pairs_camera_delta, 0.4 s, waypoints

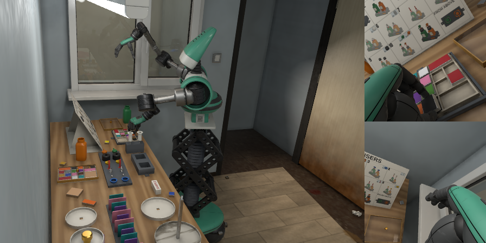R -385 -439 2170, -8 93 36, -100 -8 -3, 96, tips 15 -12 123, 21 106 124, 4 106 125, -13 107 122, -28 104 102. L -346 68 2220, -31 87 37, 88 13 45, 13, tips 15 -26 124, 15 -64 126, 7 -45 63, -10 -43 56, -22 -41 51. Base. Camera 933, 9 -93 -36

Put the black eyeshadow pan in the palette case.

R: position x=+0 y=+0 z=+0 thumb thumb_x=+0 thumb_y=+0 thumb_z=+0 | L: position x=-1 y=+1 z=+1 grip=-13 thumb thumb_x=+0 thumb_y=-6 thumb_z=-1 index index_x=+1 index_y=+7 index_z=-2 middle middle_x=+0 middle_y=+0 middle_z=+0 ring ring_x=+0 ring_y=+0 ring_z=+0 little little_x=+0 little_y=+0 little_z=+0 | base forward=+0 left=+0 turn_left=+0.0
